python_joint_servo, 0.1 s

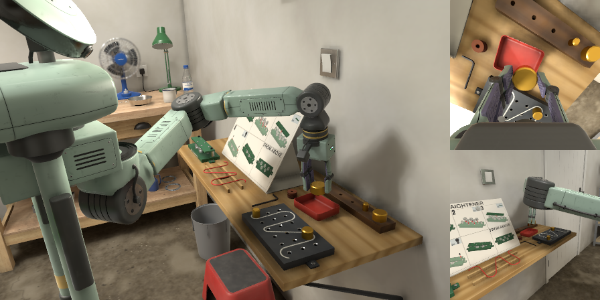R joints -33 106 81 99 81 95 99, 733 -155 100, 15 3 -99, 23 -97 1, 43. Torso joints 569. Base. Camera 32 -711 536, 54 76 -35, 80 -60 -6
arm.servo_j([-0.573, 1.853, 1.410, 1.729, 1.416, 1.651, 1.725])
arm.gripper.move(0.043)
torso.move(0.569)
base.move(0.000, 0.000, 0.000)

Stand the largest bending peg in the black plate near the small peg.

arm.servo_j([-0.679, 1.845, 1.353, 1.915, 1.379, 1.666, 1.636])
arm.gripper.move(0.033)
